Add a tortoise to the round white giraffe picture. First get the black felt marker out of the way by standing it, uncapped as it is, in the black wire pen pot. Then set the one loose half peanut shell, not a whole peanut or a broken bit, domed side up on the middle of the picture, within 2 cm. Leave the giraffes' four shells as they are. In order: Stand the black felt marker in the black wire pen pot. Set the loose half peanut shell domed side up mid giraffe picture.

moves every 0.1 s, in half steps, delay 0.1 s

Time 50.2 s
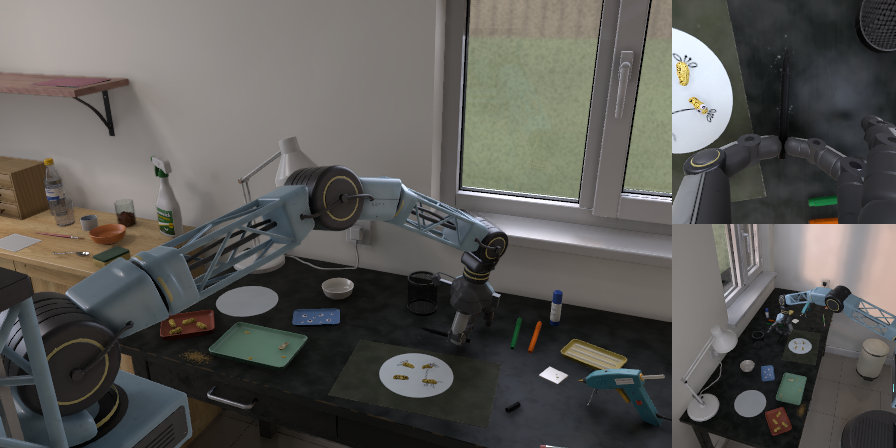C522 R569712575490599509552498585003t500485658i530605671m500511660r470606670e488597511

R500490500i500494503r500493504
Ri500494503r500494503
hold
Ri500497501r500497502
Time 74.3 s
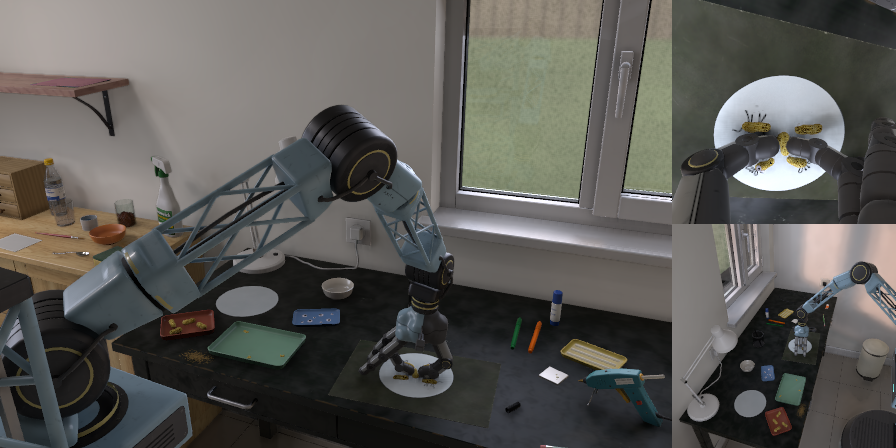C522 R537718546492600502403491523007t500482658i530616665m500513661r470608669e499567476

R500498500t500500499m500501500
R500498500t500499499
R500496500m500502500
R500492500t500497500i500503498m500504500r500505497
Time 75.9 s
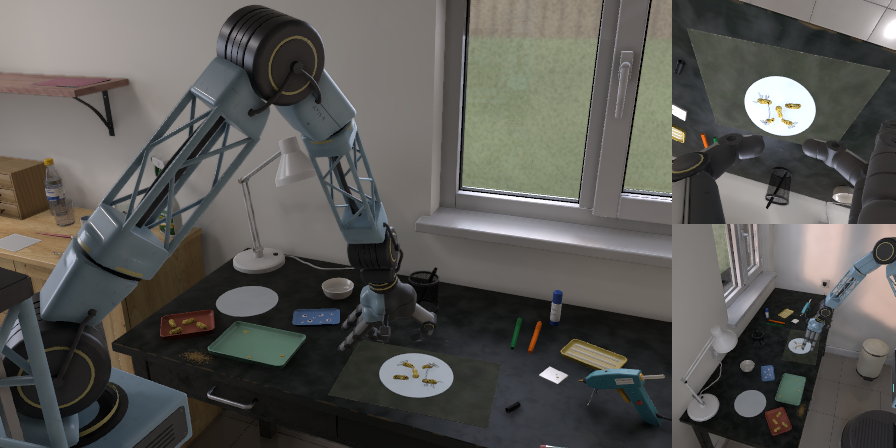C522 R527688538524592530405517525045t500464658i530623659m500533660r470625657e474528466

hold
hold
R500500502
hold
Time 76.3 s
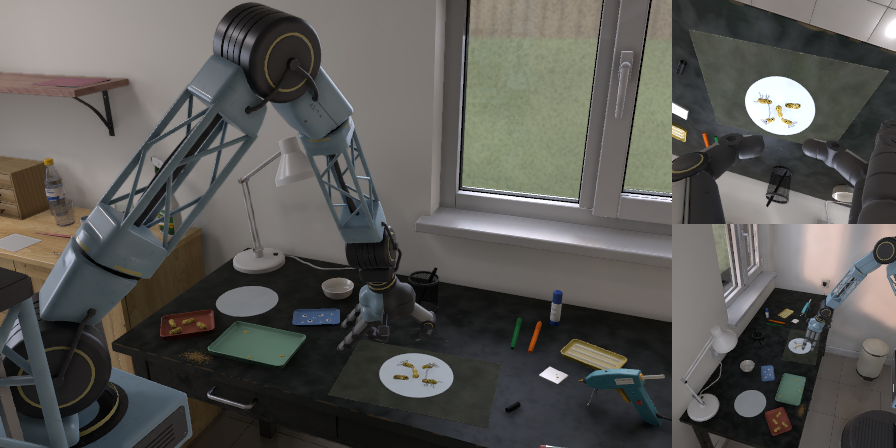C522 R527688537524593530405517525045t500464658i530623659m500533660r470625657e473527466

hold
hold
hold
hold
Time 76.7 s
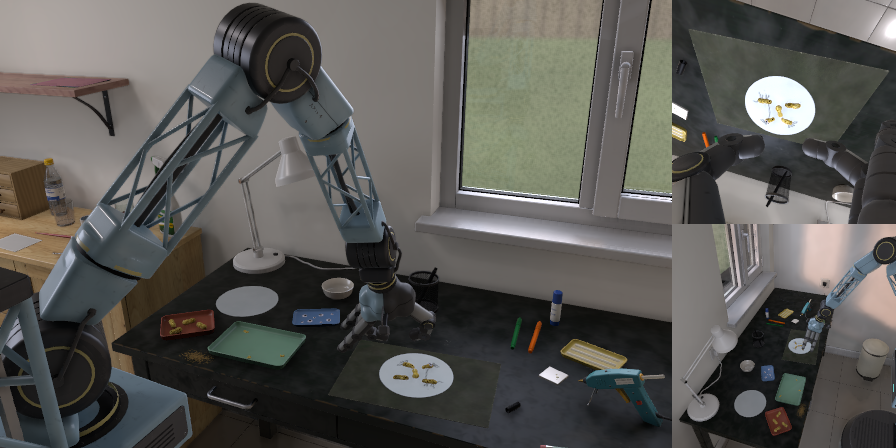C522 R527688538524593530404517525045t500464658i530623659m500533660r470625657e473528466

hold
hold
hold
hold
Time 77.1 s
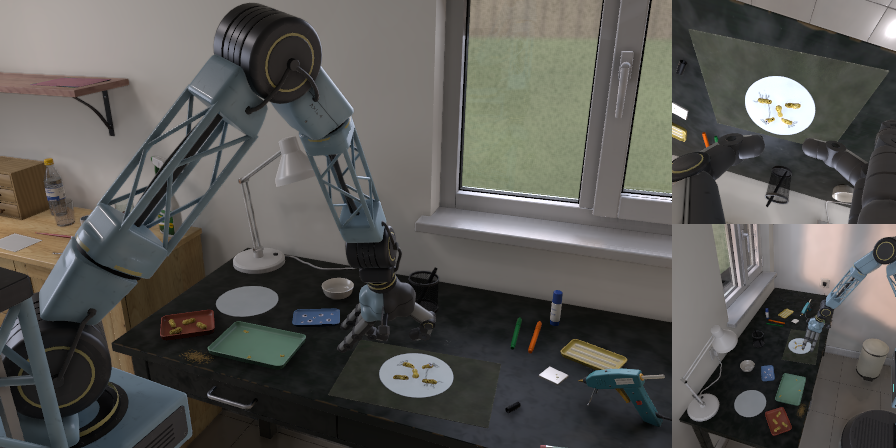C522 R527688538524593530404517525045t500464658i530623659m500533660r470625657e473528466

done
